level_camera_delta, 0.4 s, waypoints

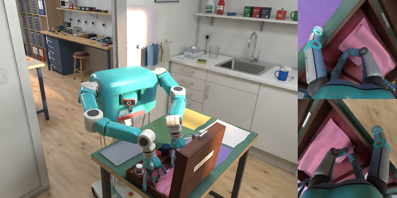R 50 809 877, 22 96 -19, -72 29 63, 0, tips 0 -6 123, 75 0 122, 0 7 124, -75 0 121. L 189 805 1031, 22 96 -19, 71 -29 -64, 0, tips 0 10 122, 76 0 122, 0 -4 121, -75 0 122. Base. Camera 847, 1 41 91, 100 -2 0

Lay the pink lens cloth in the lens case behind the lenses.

R496509504502500504500t500508495i500500501m500485491r500500500 L495509505503500504500t500494497i499500500m500508495r499500500 B500500500
